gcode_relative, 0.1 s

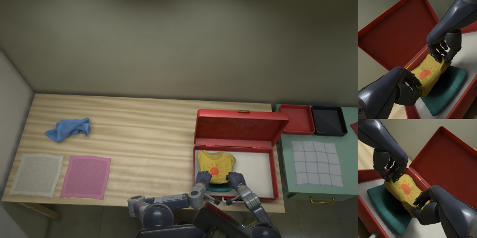R 406 -117 865, 21 13 -97, 86 45 25, 1, tips 17 44 122, 22 60 126, 5 59 125, -13 55 121, -28 56 109. L 389 11 865, 23 -7 -97, -95 20 -24, 0, tips 17 -44 122, 22 -60 126, 3 -59 125, -12 -53 122, -28 -55 110. Base. Camera -80 128 2450, 46 6 -89, 17 -98 3

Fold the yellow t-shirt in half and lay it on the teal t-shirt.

T1 G91 G1 X-5.9 Y-1.1 Z-6.9 A-0.3 B1.1 C-0.2 S0.0
T2 G91 G1 X-5.5 Y-0.2 Z-5.5 A-0.1 B1.4 C-0.1 S0.0
